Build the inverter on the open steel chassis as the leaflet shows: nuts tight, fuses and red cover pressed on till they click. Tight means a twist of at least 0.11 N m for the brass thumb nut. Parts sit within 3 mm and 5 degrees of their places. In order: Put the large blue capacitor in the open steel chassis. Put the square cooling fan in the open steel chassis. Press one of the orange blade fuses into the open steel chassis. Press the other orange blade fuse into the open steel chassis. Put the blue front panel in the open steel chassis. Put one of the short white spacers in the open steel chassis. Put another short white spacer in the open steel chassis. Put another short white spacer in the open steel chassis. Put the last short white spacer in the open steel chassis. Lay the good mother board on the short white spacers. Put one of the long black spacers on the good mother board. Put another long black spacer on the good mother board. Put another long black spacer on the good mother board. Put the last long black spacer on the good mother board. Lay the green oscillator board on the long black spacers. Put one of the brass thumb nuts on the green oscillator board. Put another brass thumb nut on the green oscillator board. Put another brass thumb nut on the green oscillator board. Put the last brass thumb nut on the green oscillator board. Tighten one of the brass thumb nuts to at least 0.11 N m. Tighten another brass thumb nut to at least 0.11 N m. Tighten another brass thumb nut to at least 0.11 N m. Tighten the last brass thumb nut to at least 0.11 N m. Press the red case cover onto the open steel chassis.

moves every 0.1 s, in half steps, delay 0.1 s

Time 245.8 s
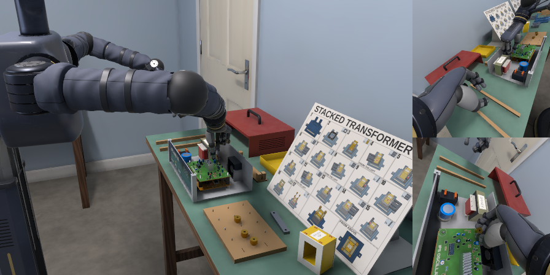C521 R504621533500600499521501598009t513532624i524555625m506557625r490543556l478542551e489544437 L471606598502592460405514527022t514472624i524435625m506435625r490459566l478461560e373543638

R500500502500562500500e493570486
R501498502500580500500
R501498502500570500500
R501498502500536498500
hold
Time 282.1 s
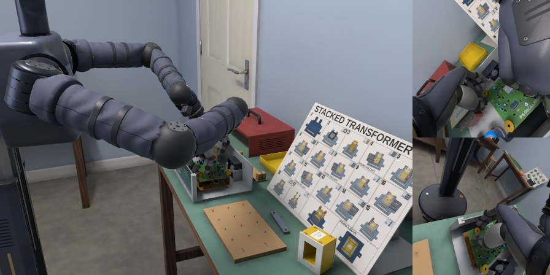C521 R494619501500600500411500546021t515529624i524564625m506565625r490540566l479539560e482567423 L504619533500600500400500496021t515471624i524435625m506435625r490459566l478461560e446550604

R498506500500496500500t500505500i500496500m500495500 L500506500500496500500t500495500i500504500m500504500
R499512498500494500500 L500512498500494500500
R499510498t500505500i500496500m500495500 L500510498t500495500i500504500m500504500
R500504500500508500500t500503499i500501500m500499499 L500504500500508500500t500498499i499500500m501500500
R500502500500546500500t501509497i500499499m500497498r500500498l500500498e487500460 L500500500500546500500t501492497i499502499m500502499r500500498l501500499
R498500500500584500500t502517494i499495498m500494497r500500497 L500500500500584500500t502484495i499506498m500505498r500500497l501500497e475468537
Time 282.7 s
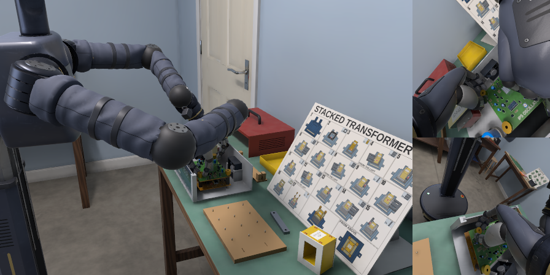C521 R494621500500600500411500546013t515532625i523560625m506559625r490540566l479539560e482568423 L504621533499600500400499496014t515468625i524439625m506439625r490459566l478461560e446552603

R498498500502586500500t503520492i499492497m500493496r500500497l501500497 L500498500500586500500t502479492i499508497m499508496e484454525
R498498501502568500500t504519493m500494497r500500497 L502496500500568498500t500481493r500500497l501500497
R498498501502556500500i499492498m500493497r500500497l501501498e487500476 L502498500498556500500t500481493i499507497m500508496r500500497e500464502
R497498503500554498500r500500497l501501498 L502498500498554500500t499482493i499507498m500508497l501500498
R496498501502554499500r500500497l500500498 L502496500498554500500r500500497l500500498
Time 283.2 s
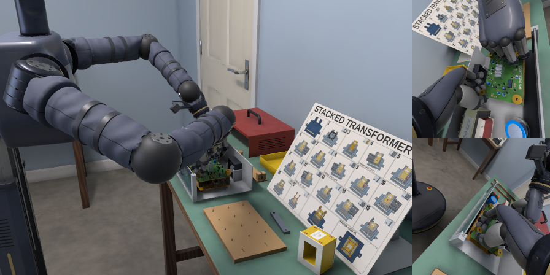C521 R494621500500600499459500591009t514535623i524559624m506558624r490540561l479540556e476567408 L504622533499600501419499559009t517464624i523441624m506441624r490459562l479460556e443542608

R496498501502552500500t504519493l500500498e485490470 L504496499498552500500m500507497l500500498
R497498503500552500500i498493497m499492496r500501497l500500498 L504496499498552500500e495554505
R497498503500552500500e486508482 L502496499498552500500r500499497l500499498e491576502
R497498503502554500500t505519493l500501498e479532487 L502496499498554500500e496578491
R497498503500568500500e470562497 L503496497499568498500e507582471
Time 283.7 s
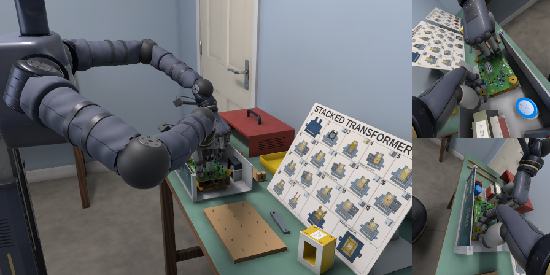C521 R494621500500600499508501600008t513534623i523558624m506558624r490541557l479540553e471567400 L504621533499600501457499590009t517465624i523441625m506441624r490459559l479460553e442550609

R497498503500584500500m500493497r499501499e462592513 L502496499498586500500e522570450
R497498503502574499500e464590522 L500496498498576500500t498481493r500499499l500499499
R500498502502540499500 L501496496498540500500
Rr500502499l500501500
hold
